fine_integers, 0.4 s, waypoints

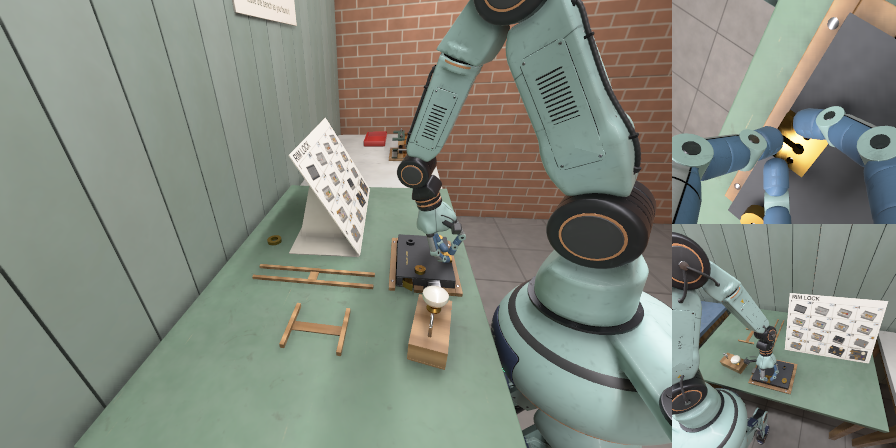R 159 -194 57, -37 -4 -93, 93 -4 -37, 19, tips 0 -10 143, 20 4 147, -22 6 147. Base. Camera 290 495 524, 20 -85 -49, -98 -20 -6
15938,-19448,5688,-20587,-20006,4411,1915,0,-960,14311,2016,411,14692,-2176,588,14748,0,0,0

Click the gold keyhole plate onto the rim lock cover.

15938,-19448,4688,-20513,-20095,4409,384,0,-939,14299,601,348,14208,-583,350,14169,43,68,0
